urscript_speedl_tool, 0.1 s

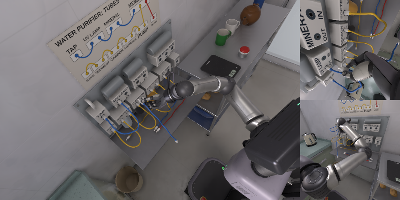R -126 643 380, -99 -8 -10, -9 99 6, 3, tips 13 28 104, 13 50 105, 6 38 52, -8 36 47. Base. Camera 1786, -13 85 51, 99 15 0

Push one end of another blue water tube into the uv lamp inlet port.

speedl(in_tool([0.055, 0.019, 0.081, -0.13, 0.05, 0.29]), a=5)
rq_move(255)
set_thumb([0.000, 0.000, 0.000])
set_index([0.000, 0.000, 0.000])
set_middle([0.000, 0.000, 0.000])
set_ring([0.000, 0.000, 0.000])
set_base([0.000, 0.000, 0.00])
